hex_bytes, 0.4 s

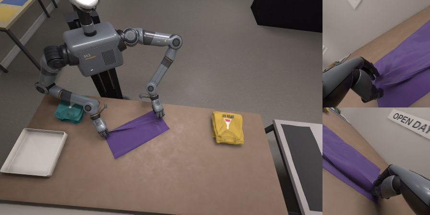R -311 1057 370, 12 97 -23, 48 -26 -84, 0, tips 17 43 124, 24 53 126, 6 50 126, -13 48 121. L 42 1045 526, 7 99 -15, -49 16 86, 33, tips 17 -22 123, 26 -72 125, 6 -72 125, -15 -72 121. Base. Camera 1085, 6 87 49, 100 -7 0

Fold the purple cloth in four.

800800800800800800FFF80080080080080080080080080080080080080A7E57B46BC7FF7F580A7FF8438008077C88018007BF8017F97C6801800800800
